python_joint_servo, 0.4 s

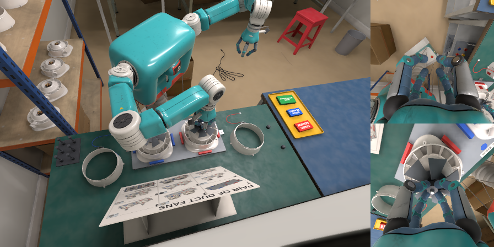R joints 101 64 -67 109 -72 97 122, 439 -200 118, 1 1 -100, -60 80 0, 17, tips 0 -15 123, 15 0 122, 0 16 123, -15 0 123. L joints 104 78 -62 113 -63 104 73, 400 270 180, 1 -1 -100, 99 16 0, 27, tips 0 20 123, 21 0 123, 0 -20 123, -20 0 123. Torso joints 266. Base. Camera 576 -609 764, -26 48 -84, 83 56 6
right.servo_j([1.754, 1.111, -1.165, 1.900, -1.264, 1.692, 2.134])
right.gripper.move(0.017)
right.move_thumb(0.000, -0.015, 0.123)
right.move_index(0.015, 0.000, 0.122)
right.move_middle(0.000, 0.016, 0.123)
right.move_ring(-0.015, 0.000, 0.123)
left.servo_j([1.811, 1.355, -1.079, 1.968, -1.106, 1.814, 1.268])
left.gripper.move(0.027)
left.move_thumb(0.000, 0.020, 0.123)
left.move_index(0.021, 0.000, 0.123)
left.move_middle(0.000, -0.020, 0.123)
left.move_ring(-0.020, 0.000, 0.123)
torso.move(0.266)
base.move(0.000, 0.000, 0.000)

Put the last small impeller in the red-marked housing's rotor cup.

right.servo_j([1.752, 1.113, -1.166, 1.901, -1.264, 1.692, 2.132])
right.gripper.move(0.016)
right.move_thumb(0.000, -0.016, 0.123)
right.move_index(0.016, 0.000, 0.122)
right.move_middle(0.000, 0.017, 0.123)
right.move_ring(-0.016, 0.000, 0.123)
left.servo_j([1.811, 1.354, -1.079, 1.967, -1.106, 1.815, 1.268])
left.move_thumb(0.000, 0.021, 0.123)
left.move_middle(0.000, -0.021, 0.123)
left.move_ring(-0.021, 0.000, 0.123)
